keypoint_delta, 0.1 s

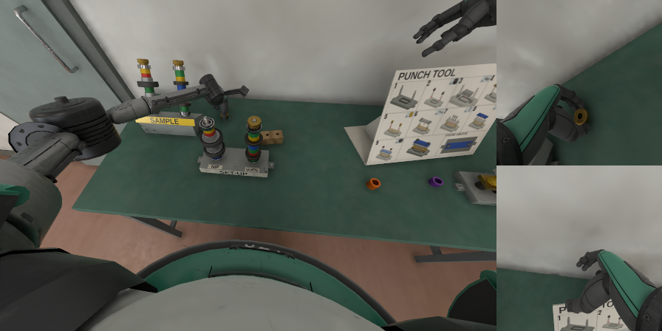R 462 207 501, -48 86 15, 30 0 95, 70, tips 15 4 124, 24 89 125, 6 89 125, -10 40 66, -21 40 59. L -109 506 574, 0 100 0, 8 0 -100, 29, tips 15 -24 124, 24 -68 126, 6 -69 125, -10 -40 63, -21 -39 56. Base. Head 8 55. Camera 524, -1 85 52, 100 1 0

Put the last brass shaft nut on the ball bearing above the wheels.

R500500500t500500500i500500500m500500500r500500500l500500499 L501480495498499515500499485t500489497i499506499m500507498r500500498l500500498 B500500500
